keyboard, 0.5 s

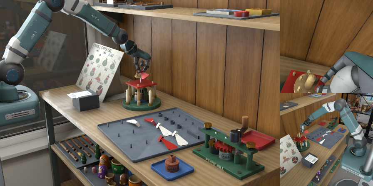R -2 438 1716, -5 95 30, 98 0 18, 1, tips 15 35 124, 16 56 125, 6 45 63. Base. Camera 637, -1 31 95, 100 3 0

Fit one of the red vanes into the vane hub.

> f8 x1 thumb 0 -6 2 index -1 6 3
